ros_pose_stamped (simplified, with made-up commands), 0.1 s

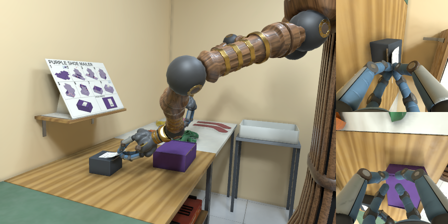R 652 -161 170, 22 14 -97, -73 68 -6, 30, tips 0 -25 179, 25 0 179, 0 25 179, -25 0 179. L 787 237 101, 88 8 -47, 27 74 62, 3, tips 0 12 178, 11 1 178, -1 -11 178, -11 1 179. Base. Camera 179 1184 471, 37 -91 -16, -92 -38 3
right_pose: {position: {x: 0.6523, y: -0.1614, z: 0.1702}, orientation: {x: -0.401, y: 0.907, z: 0.021, w: 0.128}}
right_gripper: {position: 0.0300}
right_thumb: {thumb_x: 0.0000, thumb_y: -0.0249, thumb_z: 0.1791}
right_index: {index_x: 0.0248, index_y: -0.0004, index_z: 0.1788}
right_middle: {middle_x: 0.0002, middle_y: 0.0247, middle_z: 0.1790}
right_ring: {ring_x: -0.0245, ring_y: -0.0001, ring_z: 0.1786}
left_pose: {position: {x: 0.7868, y: 0.2374, z: 0.1006}, orientation: {x: 0.290, y: 0.807, z: 0.218, w: 0.466}}
left_gripper: {position: 0.0032}
left_thumb: {thumb_x: 0.0000, thumb_y: 0.0117, thumb_z: 0.1779}
left_index: {index_x: 0.0110, index_y: 0.0006, index_z: 0.1778}
left_middle: {middle_x: -0.0006, middle_y: -0.0111, middle_z: 0.1780}
left_ring: {ring_x: -0.0114, ring_y: 0.0008, ring_z: 0.1788}
base: {forward: 0.0000, left: 0.0000, turn_left: 0.000}

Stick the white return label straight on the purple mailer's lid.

right_pose: {position: {x: 0.6523, y: -0.1617, z: 0.1698}, orientation: {x: -0.401, y: 0.907, z: 0.020, w: 0.129}}
right_thumb: {thumb_x: 0.0000, thumb_y: -0.0248, thumb_z: 0.1793}
right_index: {index_x: 0.0251, index_y: -0.0004, index_z: 0.1789}
right_middle: {middle_x: 0.0002, middle_y: 0.0244, middle_z: 0.1792}
right_ring: {ring_x: -0.0249, ring_y: -0.0001, ring_z: 0.1788}
left_pose: {position: {x: 0.7825, y: 0.2363, z: 0.1201}, orientation: {x: 0.290, y: 0.807, z: 0.217, w: 0.466}}
left_gripper: {position: 0.0000}
left_thumb: {thumb_x: 0.0000, thumb_y: 0.0068, thumb_z: 0.1749}
left_index: {index_x: 0.0070, index_y: 0.0016, index_z: 0.1748}
left_middle: {middle_x: -0.0006, middle_y: -0.0061, middle_z: 0.1750}
left_ring: {ring_x: -0.0034, ring_y: -0.0002, ring_z: 0.1738}
base: {forward: -0.0002, left: 0.0000, turn_left: 0.000}
